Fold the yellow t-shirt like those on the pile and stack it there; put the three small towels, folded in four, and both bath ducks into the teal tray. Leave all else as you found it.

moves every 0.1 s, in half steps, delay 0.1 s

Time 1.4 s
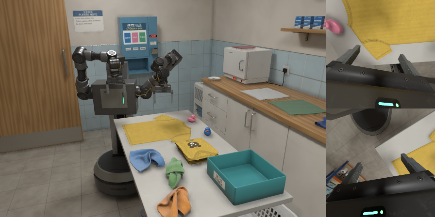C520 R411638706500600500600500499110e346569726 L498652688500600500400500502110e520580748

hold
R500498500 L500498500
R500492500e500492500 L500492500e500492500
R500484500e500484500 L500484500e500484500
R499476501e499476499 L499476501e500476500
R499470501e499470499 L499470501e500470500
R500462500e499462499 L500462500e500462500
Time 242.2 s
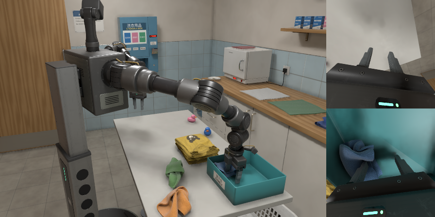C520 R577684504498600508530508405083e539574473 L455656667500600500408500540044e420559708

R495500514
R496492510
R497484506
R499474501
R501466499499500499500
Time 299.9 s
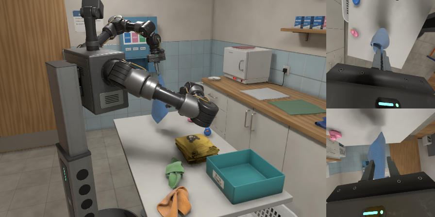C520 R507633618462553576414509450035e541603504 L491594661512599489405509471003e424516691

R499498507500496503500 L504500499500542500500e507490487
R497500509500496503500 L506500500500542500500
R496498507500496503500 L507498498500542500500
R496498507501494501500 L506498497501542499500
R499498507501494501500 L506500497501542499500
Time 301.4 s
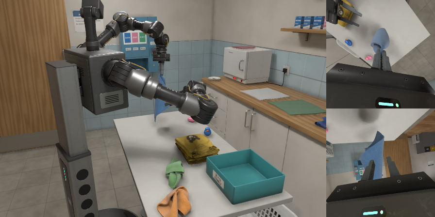C520 R505632624449549570421505439035e542603513 L495594660496599484429509570003e434512679

R497498511501494504500 L506500497500542500500
R496498510500494503500 L504498499501542499500
R497498509501494501500 L504498499501542499500
R496498510501494501500 L506500500500544500500
R496498510500494503500 L507500498500544500500
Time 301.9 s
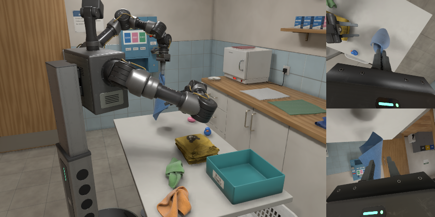C520 R505632627444547568424504435035e543603517 L497594660491599486457509590003e438508672

R496498510500494503500 L506500497500542500500
R497498509500494503500 L506498497500542500500e517500477
R497498509500496503500 L504500499500542500500
R497498509500496503500 L504500499500542500500
R497500509501494501500 L504500499500542500500e517502477
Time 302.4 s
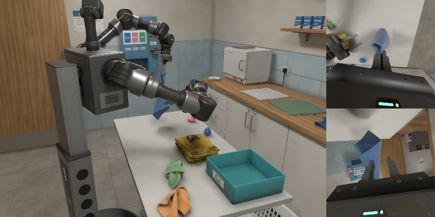C520 R504632629440546565427502432035e543602521 L498594659487599490492509599003e442508666

R497498509501494501500 L506498497500542500500
R497498509500496503500 L506500497500542500500e515504481
R497498509500496503500 L507500498500544500500
R497500506500496503500 L504500499500544500500e514502483
R497500506501496501500 L506500500500542500500
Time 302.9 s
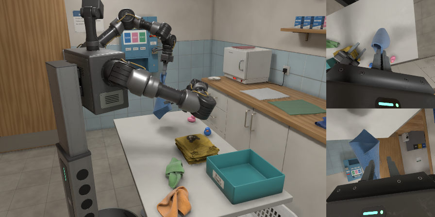C520 R504632631436544563430501428035e543602524 L500594659484599495527509596003e445508661

R499498507501496501500 L506500497500542500500e511506489
R499498507501496501500 L506500497500542500500
R497498506 L504500499500538500500e508506491
R499500504499496501500 L503498500501532499500
R499498504 L504500499500528500500
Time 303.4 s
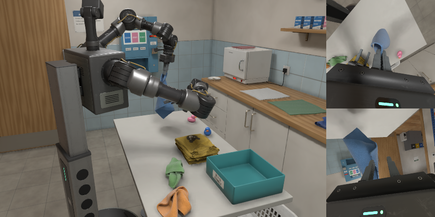C520 R503632632434543561432500427035e543602527 L501594659484599501558509581003e448508657

R499498504501498501500 L503498497500524500500
R497500503501498501500 L501500499500518500500
L501498499500514500500e501502501
L500500500500508500500
R499500501
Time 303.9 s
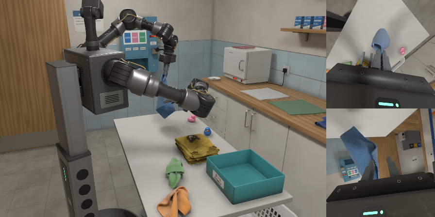C520 R503631633432542560434500425035e543601529 L502593658484599503570509571003e448508655

hold
hold
hold
hold
hold
R500500500
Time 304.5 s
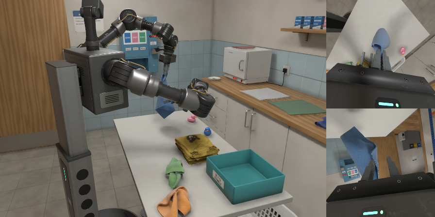C520 R503631633432542560434500425035e543601529 L502594658484599504570509571003e449509656

hold
hold
hold
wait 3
R509500503
R517500505500498500504
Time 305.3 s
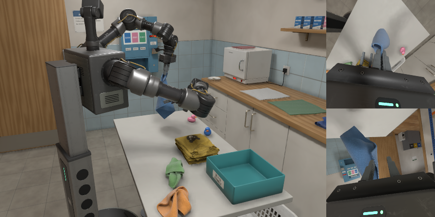C520 R503631633432542560434500425035e543601529 L502594658484599504570509571003e449509656

R526502511500496500500
R527504512500494500505
R520506514
R507508513500496500500
R495510514
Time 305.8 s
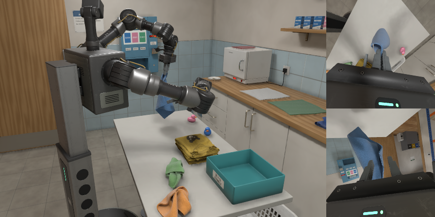C520 R508632636430542558436500423040e543598533 L502594658484599504570509571003e449508656

R488512519
R479516524
R474518527
R466518526500498500500
R464518523
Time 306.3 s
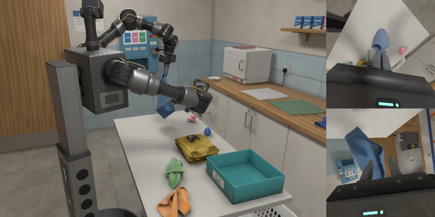C520 R504636641429542557437500422040e541600539 L502594658484599504570509571003e449509656

R465516519
R470512513
R482506507
R492502503
hold
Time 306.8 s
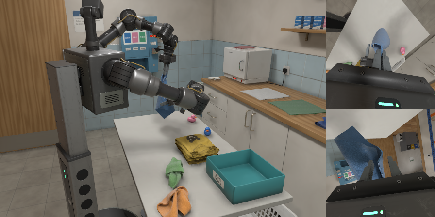C520 R498639645429542556438500422040e539603543 L502594658484599504570509571003e449509656

R500500500500500500460
hold
hold
hold
hold
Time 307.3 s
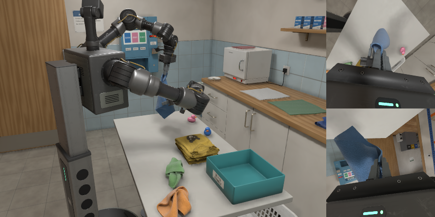C520 R498639645429542556438500422003e539603543 L502594658484599504570509571003e449509656

hold
hold
hold
hold
hold
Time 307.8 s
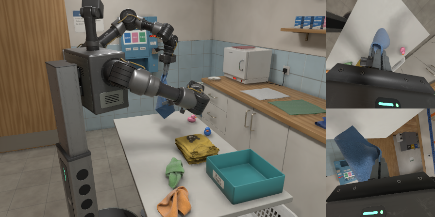C520 R498639645429542556438500422003e539603543 L502594658484599504570509571003e449509656

hold
hold
R499498499499500499500 L500500500500496500500
R501496499497500497500 L499500501500492500500
R504492496497502494500 L497500503500484500500
R506492494496502493500 L494500503500478497500
